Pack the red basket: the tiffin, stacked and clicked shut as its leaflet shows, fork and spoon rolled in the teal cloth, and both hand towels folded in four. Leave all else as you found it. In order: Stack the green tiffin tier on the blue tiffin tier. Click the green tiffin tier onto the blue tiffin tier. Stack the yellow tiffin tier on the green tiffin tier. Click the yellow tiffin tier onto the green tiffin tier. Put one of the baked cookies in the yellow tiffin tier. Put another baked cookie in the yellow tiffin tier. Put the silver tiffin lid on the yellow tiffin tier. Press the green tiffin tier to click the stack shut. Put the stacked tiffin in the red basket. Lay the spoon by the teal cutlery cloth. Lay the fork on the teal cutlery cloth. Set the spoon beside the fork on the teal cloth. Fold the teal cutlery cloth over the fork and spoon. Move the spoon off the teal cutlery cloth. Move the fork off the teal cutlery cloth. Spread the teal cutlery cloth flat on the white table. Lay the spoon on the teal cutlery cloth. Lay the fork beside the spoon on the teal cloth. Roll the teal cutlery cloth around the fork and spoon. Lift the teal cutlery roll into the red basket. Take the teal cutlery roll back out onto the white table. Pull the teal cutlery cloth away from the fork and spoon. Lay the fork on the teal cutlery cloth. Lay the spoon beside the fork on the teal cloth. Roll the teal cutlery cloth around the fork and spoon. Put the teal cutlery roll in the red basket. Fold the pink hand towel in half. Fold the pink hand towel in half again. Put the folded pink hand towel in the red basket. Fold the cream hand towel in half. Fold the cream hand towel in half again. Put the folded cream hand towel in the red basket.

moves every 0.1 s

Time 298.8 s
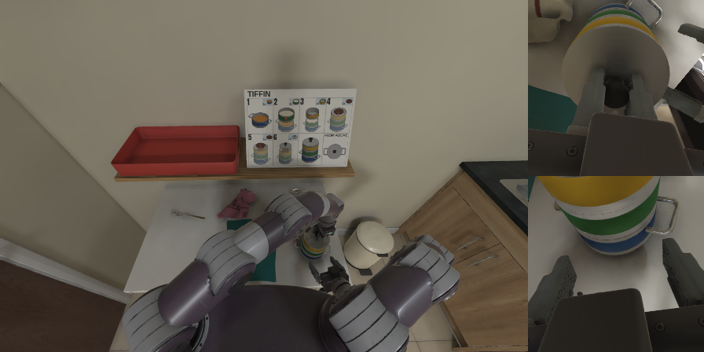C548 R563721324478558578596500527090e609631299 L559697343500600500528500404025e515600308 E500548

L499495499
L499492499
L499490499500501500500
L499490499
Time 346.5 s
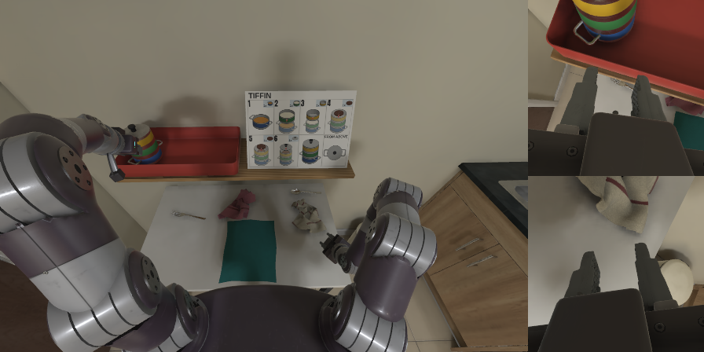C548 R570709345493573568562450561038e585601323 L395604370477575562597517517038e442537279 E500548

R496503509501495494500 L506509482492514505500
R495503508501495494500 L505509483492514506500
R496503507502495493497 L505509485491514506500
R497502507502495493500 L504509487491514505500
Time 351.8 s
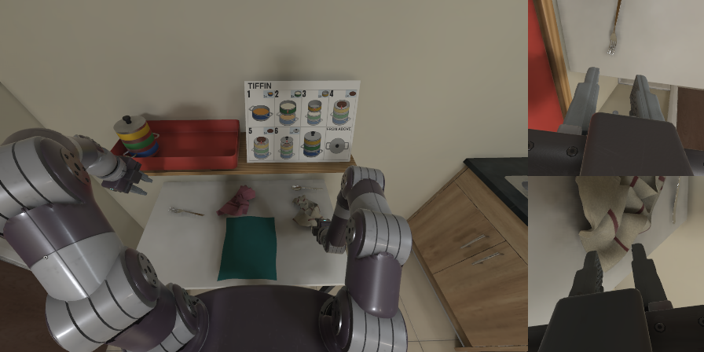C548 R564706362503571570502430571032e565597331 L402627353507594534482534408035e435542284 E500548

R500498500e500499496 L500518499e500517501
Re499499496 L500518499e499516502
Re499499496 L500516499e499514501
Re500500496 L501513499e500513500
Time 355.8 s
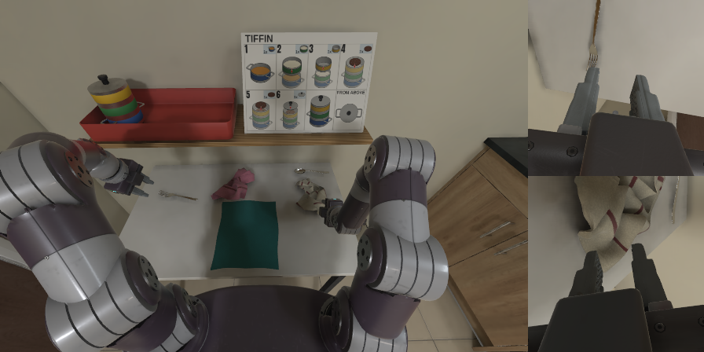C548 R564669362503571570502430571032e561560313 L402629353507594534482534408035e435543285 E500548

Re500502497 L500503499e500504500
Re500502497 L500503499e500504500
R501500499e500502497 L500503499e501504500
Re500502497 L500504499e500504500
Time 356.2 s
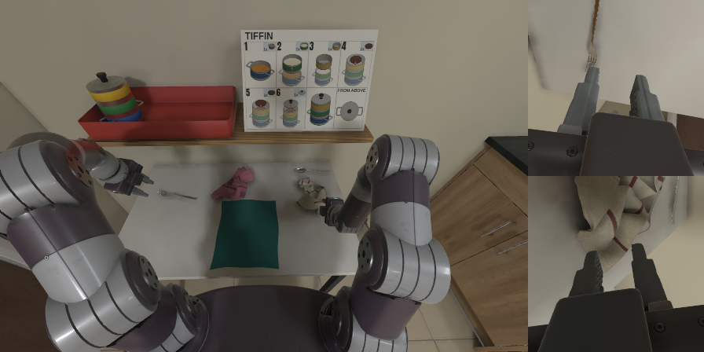C548 R564668362503571570502429571032e561559312 L402630353507594534482534408035e435544285 E500548

Re499501497 L501503499e500504500
Re499501497 L501503499e501504500
Re499501497 L500504499e500504500
Re499501497 L500503499e500504500
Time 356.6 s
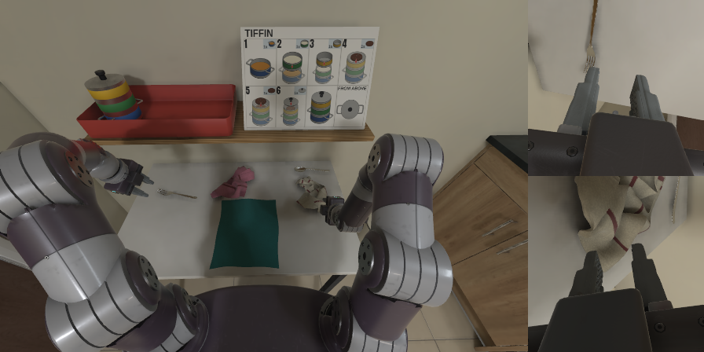C548 R564666362503571570502430571032e560557310 L402630353507594534482534408035e435544285 E500548

Re499501497 L500502499e500504500
Re499501497 L500503499e500504500
Re499501497 L500503499e500504500
Re499501497 L501504499e500504500
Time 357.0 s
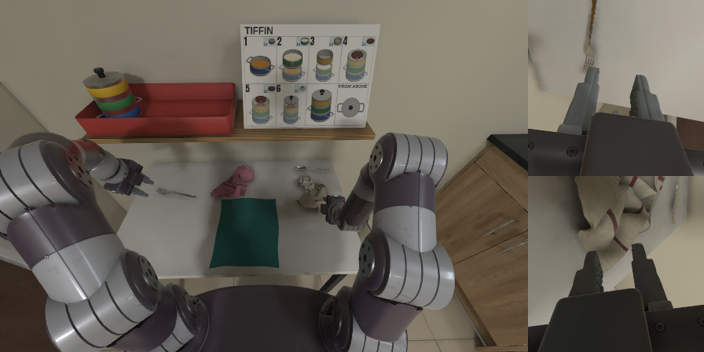C548 R564664362503571570502430571032e560555309 L402630353507594534482534408035e435544285 E500548

Re499501497 L501503499e500504500
Re499501498 L501503499e500504500
Re499501498 L500502499e500503500
Re499501498 L500502499e500503500
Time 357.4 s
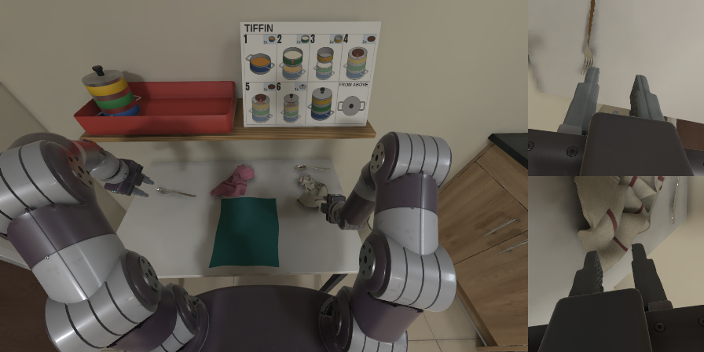C548 R564663362503571570502429571032e560554308 L402630353507594534482534408035e435544285 E500548

Re499502498 L500502499e500503500
Re499502498 L500502499e500503500
Re499501498 L500502499e500503500
Re499501498 L500502499e500503500
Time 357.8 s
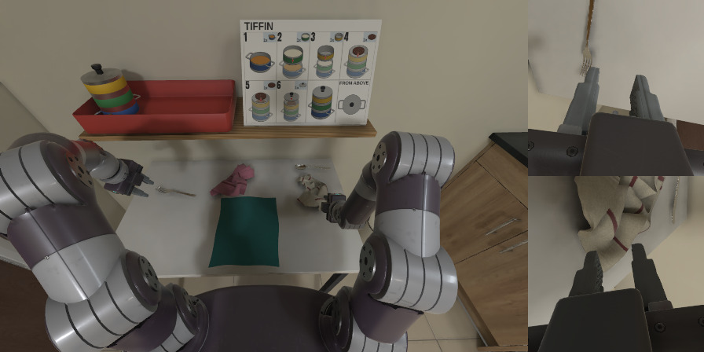C548 R564662362503571570502430571032e560553307 L402630353507594534482534408035e435544285 E500548

Re499501498 L501501499e501502500
Re499501498 L501501499e500502500
Re499501498 L500501499e500502500
Re499502498 L500502499e500503500
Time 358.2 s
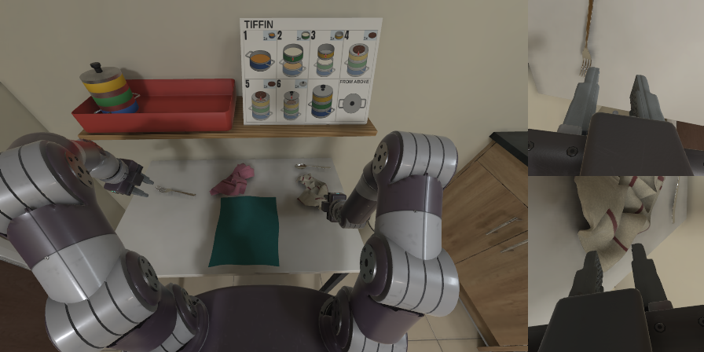C548 R564661362503571570503429571032e559552306 L402630353507594534482534408035e435544285 E500548

Re499502498 L500502499e500503500
Re499501498 L501503499e500503500
Re499501498 Le500502500
Re499501498 L500501499e500502500
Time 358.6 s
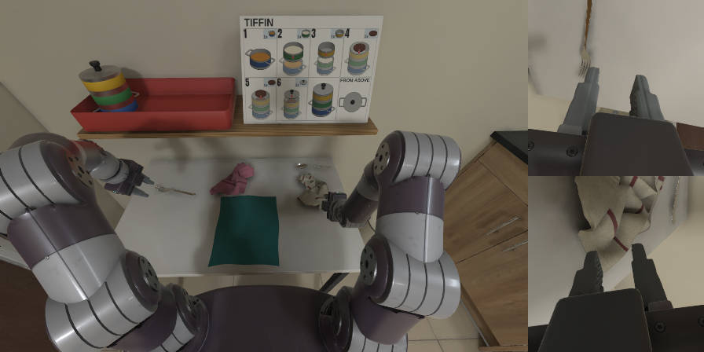C548 R564660362503571570503430571032e559552305 L402630353507594534482534408035e435544285 E500548

Re499502493 L500501499e501507498
Re498504489 L500507499e501512498
Re498503491 L501510499e500510500
Re499502497 L500507499e499505501
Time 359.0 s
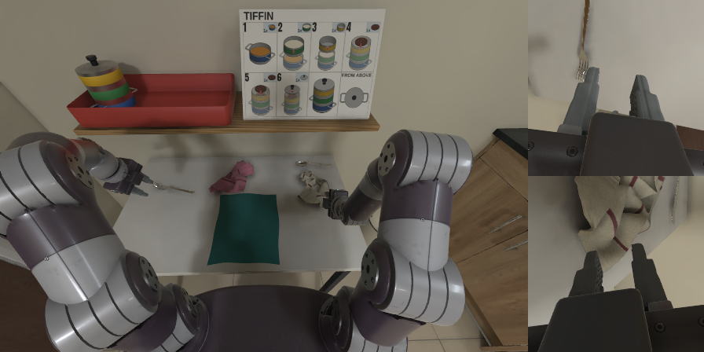C548 R564656362503571570502429571032e558549301 L402629353507594534482534408035e435544285 E500548

Re500501500 L500504499e499502501
Re500502500 L500502499e500502500
R500500499e499502499 L501501499e500501500
Re499502499 Le501501500
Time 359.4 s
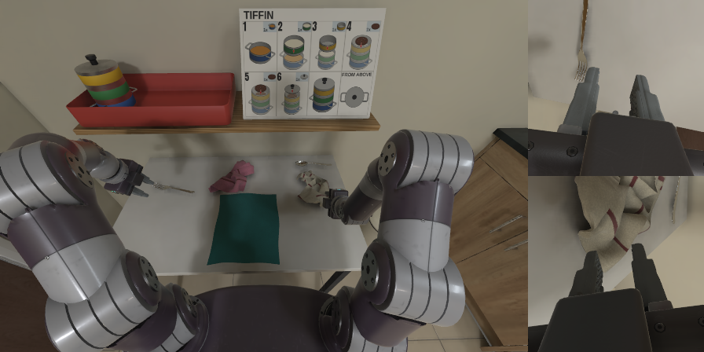C548 R564656362503571570502430571032e558549301 L402630353507594534482534408035e435544285 E500548

Re500501499 L500501499e500502500
Re500501499 L500501499e500502500
Re499503493 Le501505498
Re499503493 L501503499e501506499
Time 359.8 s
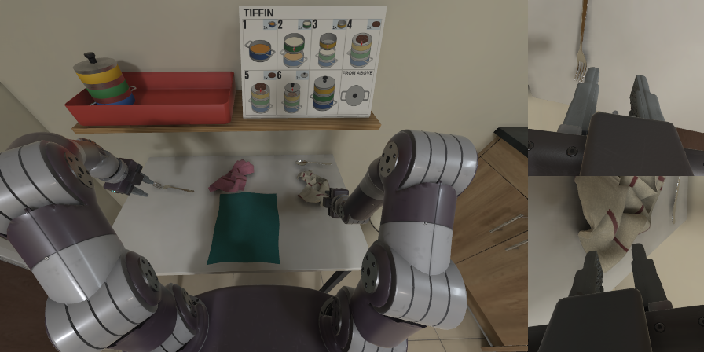C548 R564654362502571570503429571032e558548300 L402629353507594534482534408035e435544285 E500548

Re499502496 L500505499e500505500
Re500501499 L500504499e499502501
Re500502500 L500503499e500502500
Re500501499 L501501499e500502500
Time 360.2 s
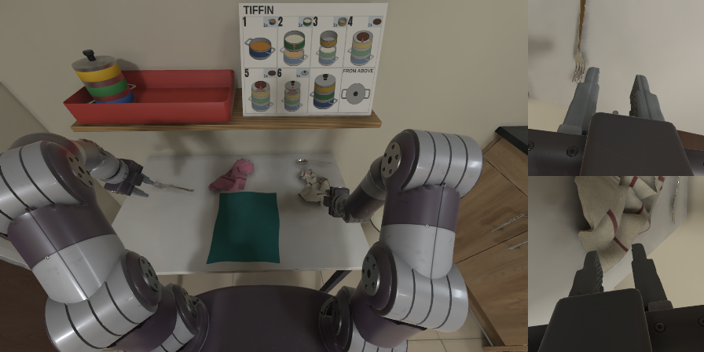C548 R564653362503571570503430571032e558547298 L402630353507594534482534408035e435544285 E500548

Re499503494 L501500499e501505498
Re499503494 L500500499e501505498
L500500499
hold
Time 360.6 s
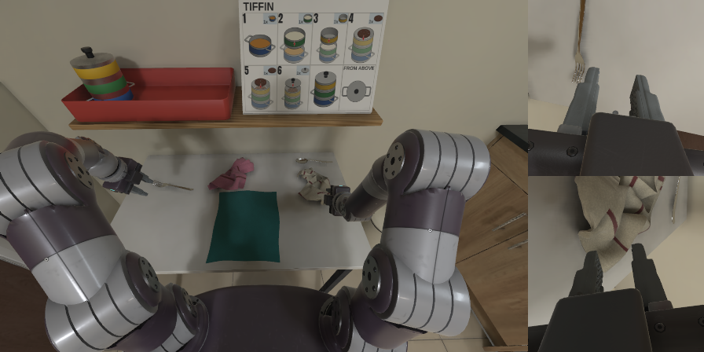C548 R564651362503571570503429571032e557546297 L402628353507594534482534408035e435544285 E500548

Re500501500 Le500500500
hold
hold
R500501506502501500500e498506498 L500505504e499508502
R500502513503502500500 L500511509
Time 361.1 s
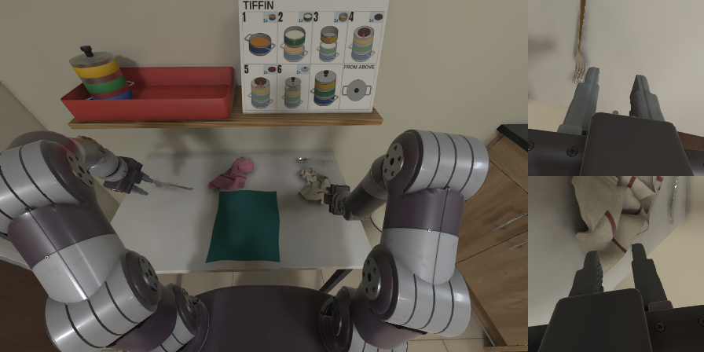C548 R563650364503570572503428570032e557545297 L402628354507594534482534408035e435543286 E500548

R499503522504503499500 L499518515
R499502529505504499500 L499520519
R499503532505504500500 L500523520
R500501531504503500500 L499520519501499501500
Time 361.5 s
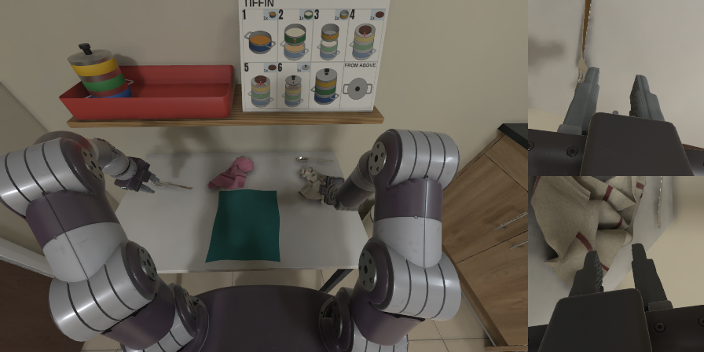C548 R563651376507565575506424565032e556549303 L402637362507594533482534408035e432548292 E500548

R501500531 L500517517
R501500531 L500514516
R500500531501500500500 L500513516
R500500531501499500500 L500512515
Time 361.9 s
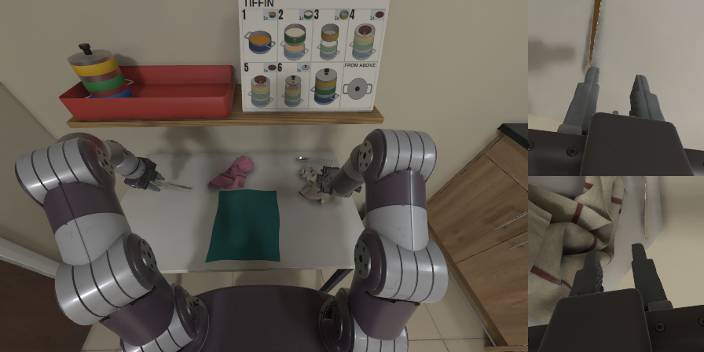C548 R562651389508564576507423564032e555554309 L401643369506594534482534408035e429553299 E500548

R500499532 L500512514
R501500532 L500512513
R500501532500499500500 L500513513
R500502531 L500513513
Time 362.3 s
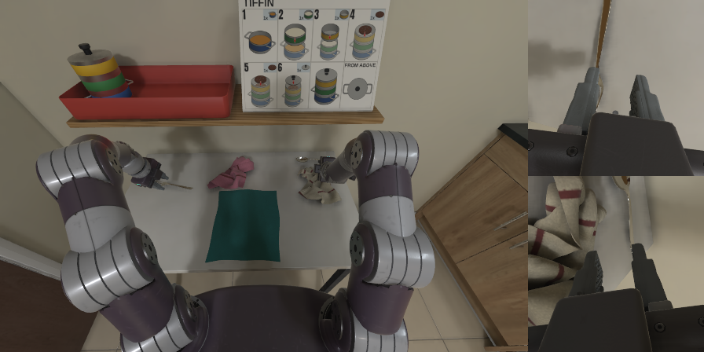C548 R562652403507564576506424564032e555559316 L401649375506594534482534408035e428558304 E500548

R500502531 L500513512
R500504531 L500512511
R500506530499499500500 L500513510500500500500
R501508527497498500500 L500513510499500500500
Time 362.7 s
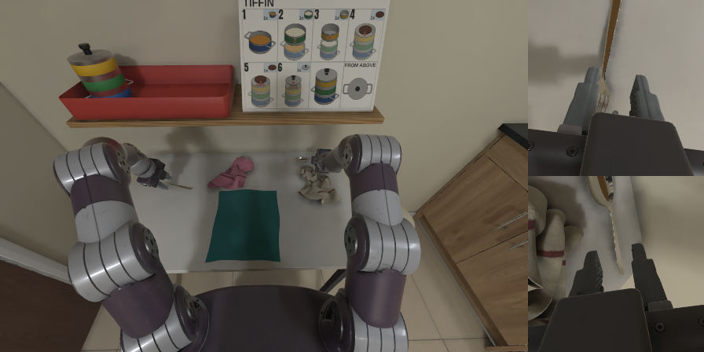C548 R562654416506566575505425565032e555566323 L401655380507594533482534408035e426564309 E500548

R501509520496499500500 L500511507
R500508513496499500500 L500507505499500501500
R499508510496499500500 L500505503
R500507511496499501500 L500505502
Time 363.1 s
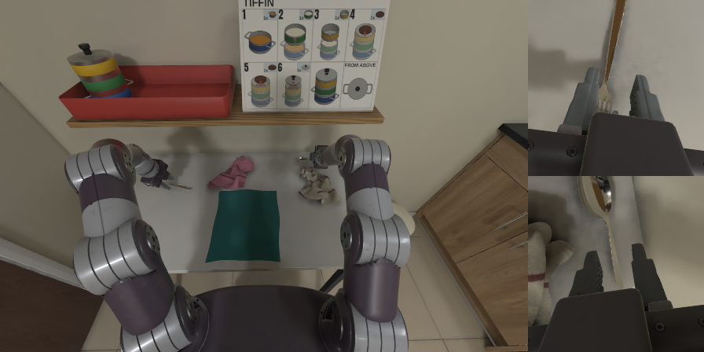C548 R561658422505570571504429570032e555572328 L401658382506595532482532407035e425567312 E500548

R501507508497499501500 L500506503499500500497
R501504503 L500507504
L500506502
L500502500
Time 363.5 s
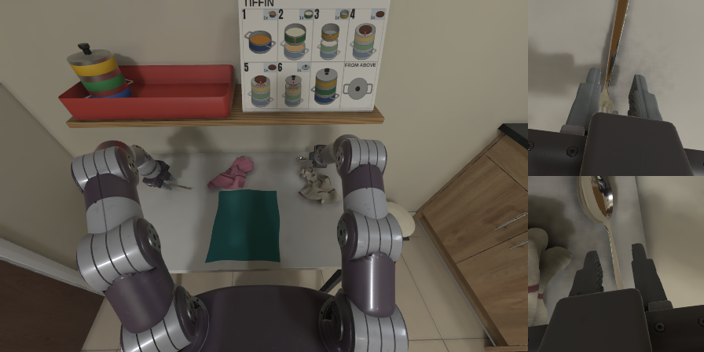C548 R561660424505572570504430571032e555574330 L401661384506595531482531407032e425570314 E500548

hold
hold
hold
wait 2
R501502501495501500496 L501501501498501501497
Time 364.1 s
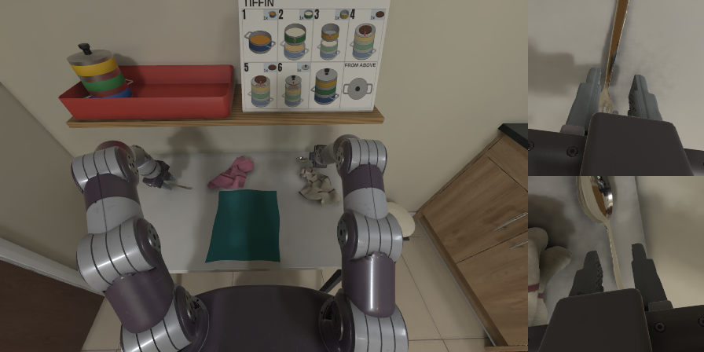C548 R561660424505572570504430571032e555574330 L400661384506595531482532407032e425570314 E500548

R501506503490502500492 L502504504496501501500
R500508505487501501500 L502506505496501501496
R500507504488501502500 L502506505497501501500
R501503502492501501500 L502502502498500501500
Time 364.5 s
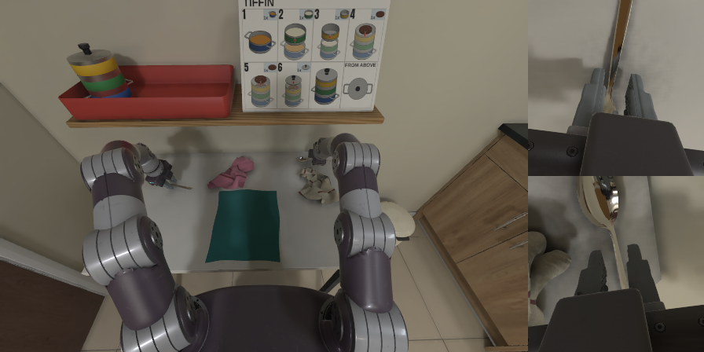C548 R561663426505582557506443582024e555580333 L401664386505597526480526406025e425574317 E500548

L501499500
L500499499500500500500
L500499499
R500500499500500500497 L501499499500500500497
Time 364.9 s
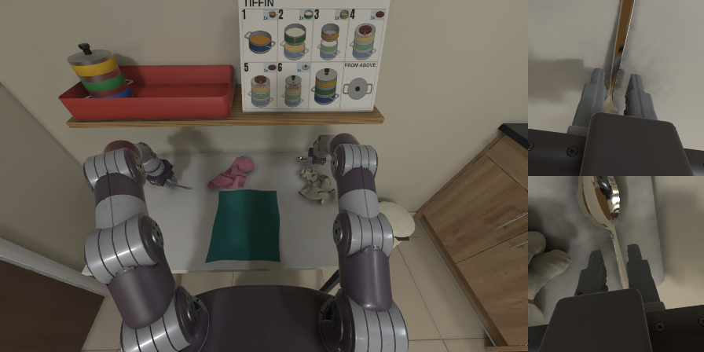C548 R561663426505584555507445583024e555581334 L401664386505597525480525405025e425574318 E500548

R500502501499499500497 L501500500500500500497
R501504503497499501500 L501502500
R501506505495499501500 L501504501
R501506505495500501500 L501504501
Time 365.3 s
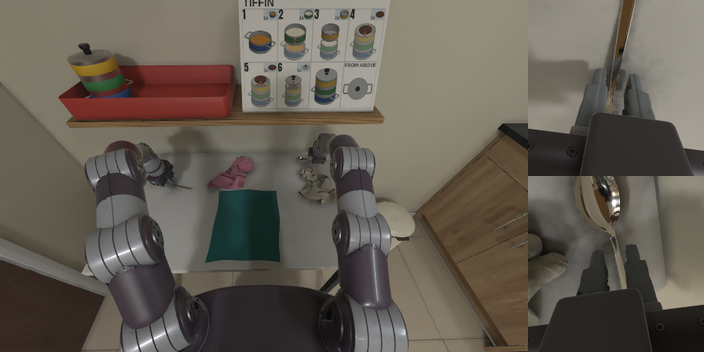C548 R561665428504586551506449586021e555585335 L401665387505597525480525405022e425575319 E500548

R500505505495500501500 L501503501499500500500
R500505503496499501497 L501502500499500500497
R501503501497499500500 L501501500
R501501499499500500500 L501500499
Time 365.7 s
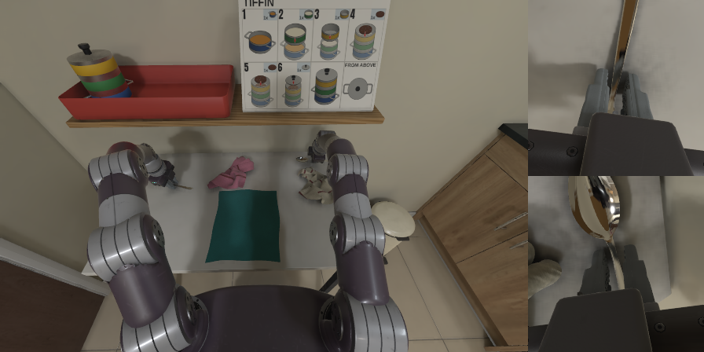C548 R561667429503589546506454589018e556593337 L401667387505597524480524405019e425576319 E500548

R500499499 L501499499
hold
hold
hold
R500500499
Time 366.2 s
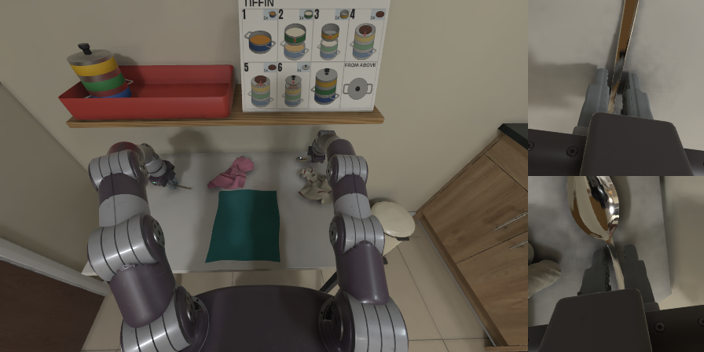C548 R561667429503589546506454589018e555593337 L402667387505597524480524405019e425577320 E500548

R500501499
R501502499
R501502499
R500499499
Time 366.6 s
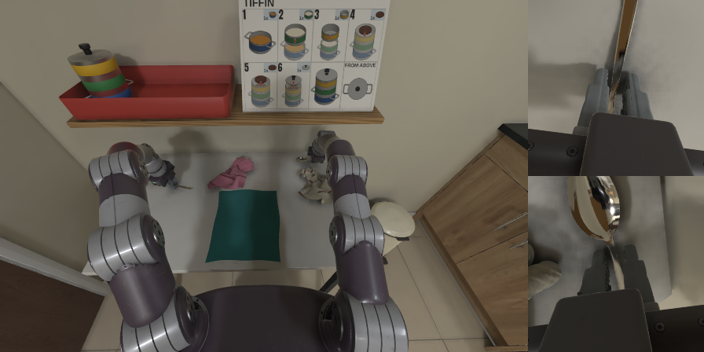C548 R561667430503589546506454589018e556593338 L402667387505597524480524405019e425577320 E500548

hold
hold
R501499499
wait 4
L501500499
L501501499
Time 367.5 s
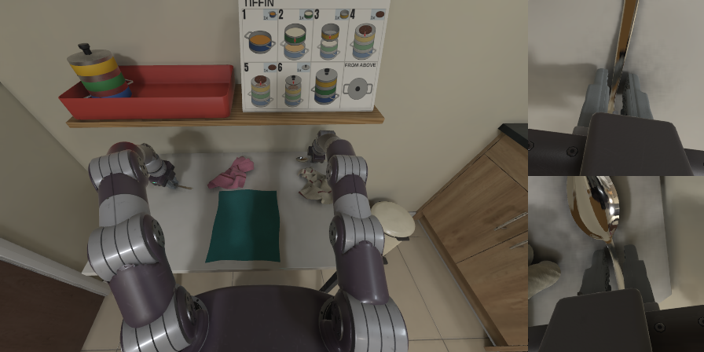C548 R561667430503589546506454589018e556593338 L402667387505597524480524405019e425577320 E500548

L500502499
L500502499
hold
L500499499
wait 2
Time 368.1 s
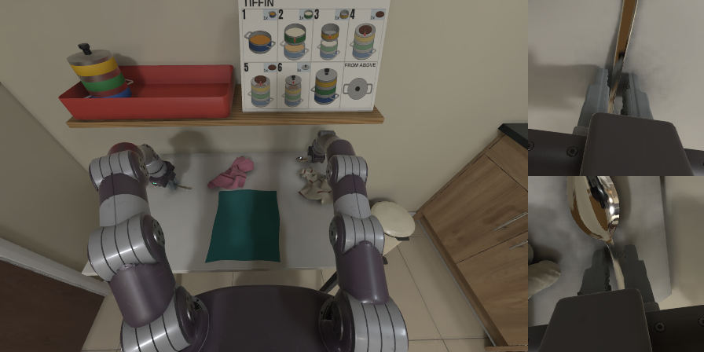C548 R561667430503589546506454589018e555593338 L401667387505597524480524405018e425577320 E500548

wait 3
R500500499 L501500499
R500501499500500500494 L501500499500500500494
R500502499
R500501499500500500496 L501500500500500500496
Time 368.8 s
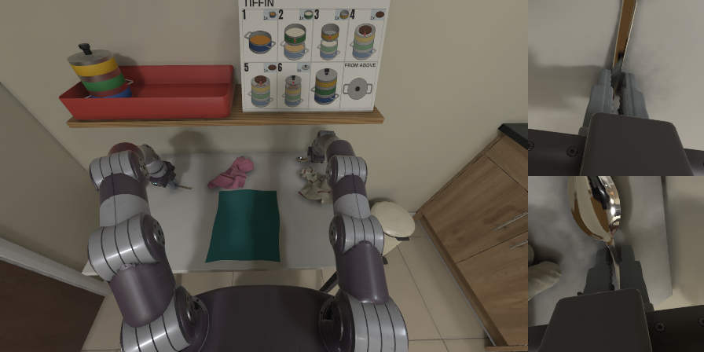C548 R561668430503589546506454589012e555594338 L402668387505597524480524405012e425577320 E500548

L500500500500500500496
R501500499500500500497 L500499499500500500497
L500499499
hold
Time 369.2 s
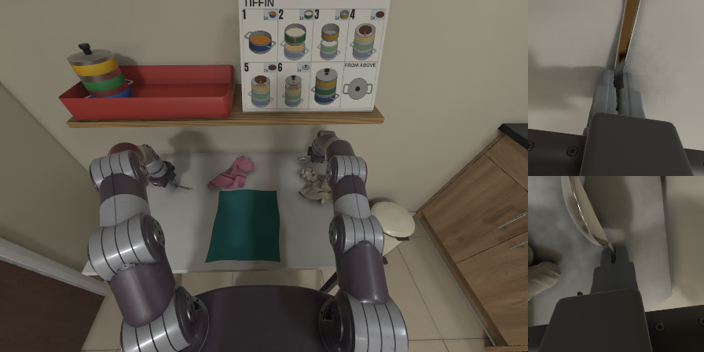C548 R561668430503589546506454589002e556594338 L402668387505597523480524405008e425577320 E500548

L501499499500500500497
R500500498500500500497
hold
hold
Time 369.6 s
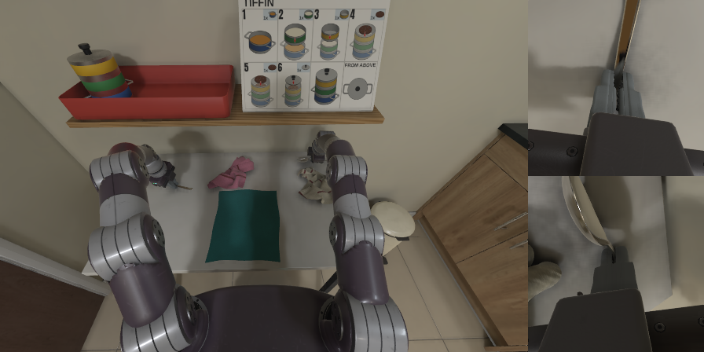C548 R561668430503589546506454589002e555594338 L402668387505597523480524405007e425577320 E500548

R501500499500500500504
hold
hold
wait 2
R501497499502500500500 L500496499501500500500
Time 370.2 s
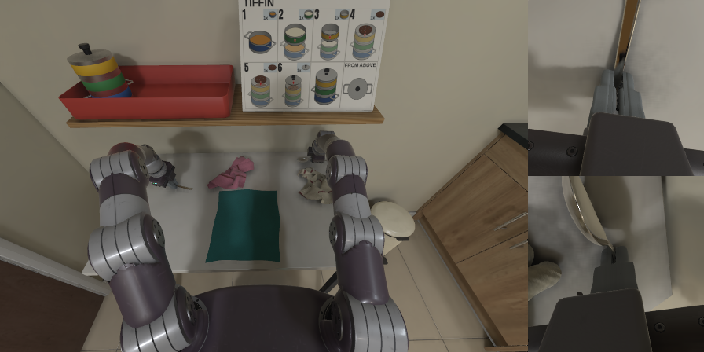C548 R561668430503589546506454589002e556594338 L402668387505597523480524405007e425577320 E500548

R501494498504500500500 L500492497502500500500
R500490498506501500500 L500489496502500500500
R500489498506501500500 L500489496502500500500
R500490497505500500500 L500489497
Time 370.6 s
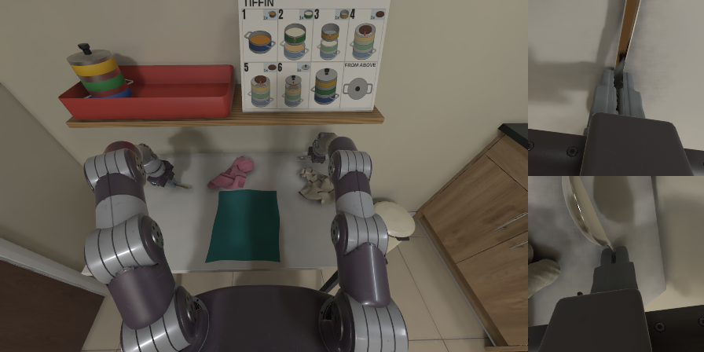C548 R561665429504586551506449586002e555587336 L402665386505597526480526405007e425574318 E500548

R501491498505500500500 L500490497501500500500
hold
hold
R500499499
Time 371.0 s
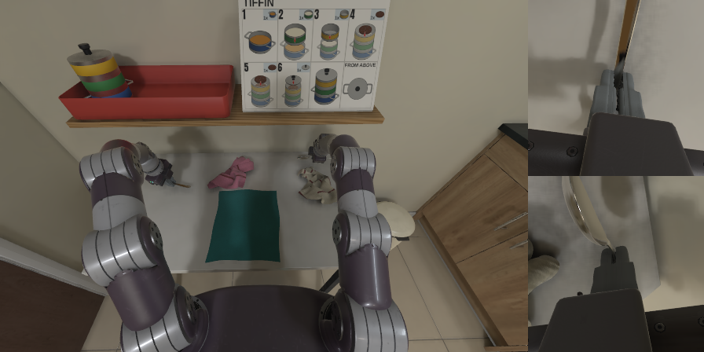C548 R561663429504583555507444583002e555584335 L401662386505596527480527406007e425572317 E500548

hold
hold
hold
R500495498503500499500 L502496496501499500500
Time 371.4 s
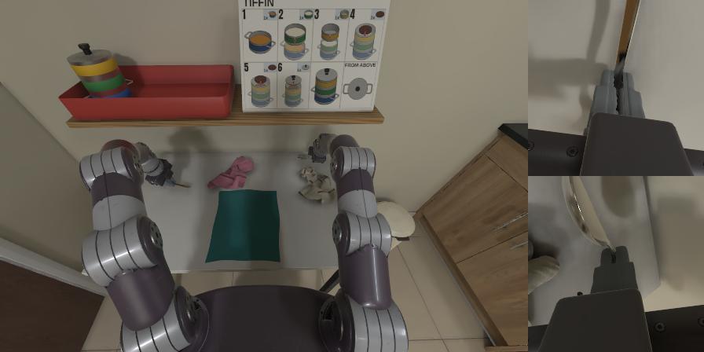C548 R561663429504583555506445583002e555584335 L401662386505596527480527406007e425572317 E500548

R500491496507500499500 L504493493501498500500
R500487491510499499500 L507489488500498500500
R500483487512499499500 L511487484500497500500
R499481483513500499500 L516485482500497500500
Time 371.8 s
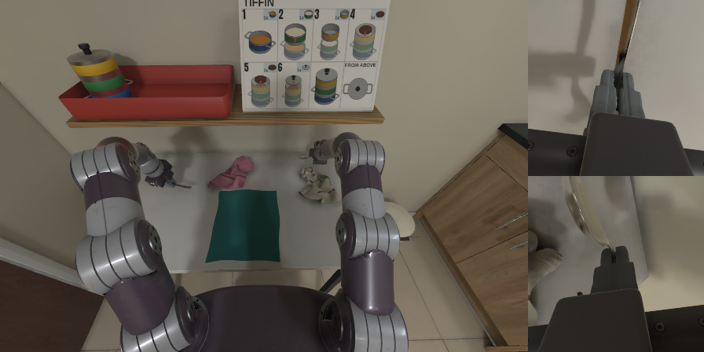C548 R561658426505575566505434575002e555576331 L404659381504596528484528405007e428567313 E500548

R498481479512500499500 L520484480499497500500
R497483474511500499500 L524484478499497500500
R497485470510500499500 L527485477498497500500
R497490466507500500500 L528485479498497500500
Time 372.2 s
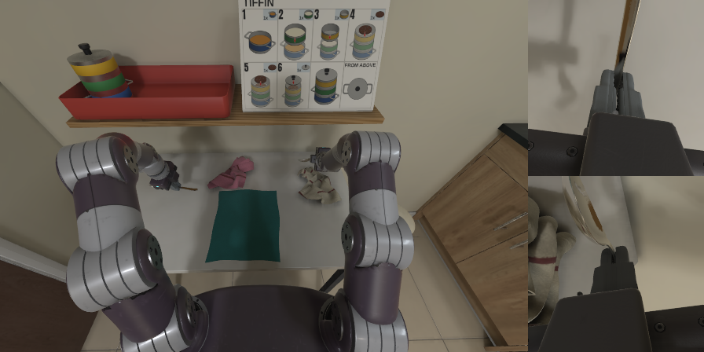C548 R560651414506562579504421561002e554565324 L415652372503596526489527404007e434557306 E500548

R497494464 L527485481498496500500
R497496463501499500500 L526487482499496500500
R497497463 L526489484499496500500
R497497462498500500500 L526491486499496500500
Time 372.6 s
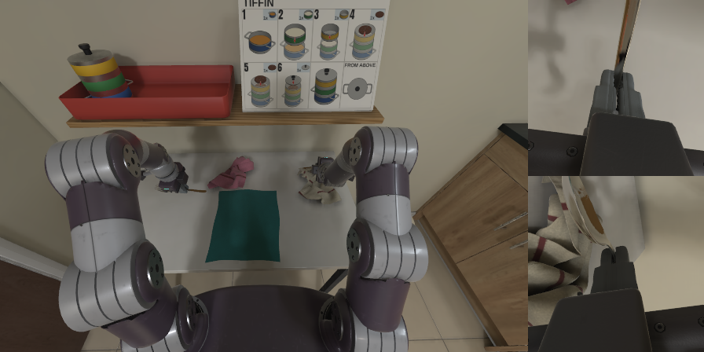C548 R559649399505560580504420560002e554557316 L426647365501597525494525403007e441550299 E500548

R497498462496500501500 L526492487499496500500
R497498463495500501500 L526493489499496499500
R497498464495500500500 L526494491500496499500
R498499470495500500500 L521496493500497500500
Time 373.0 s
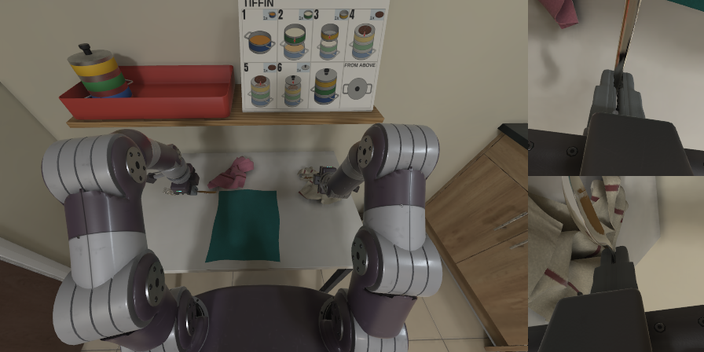C548 R558649384505565576504424565002e553550309 L437645361500597525500525403007e447547295 E500548

R498499478 L515498495
R499499489498500501500 L508499497
R500500496
hold
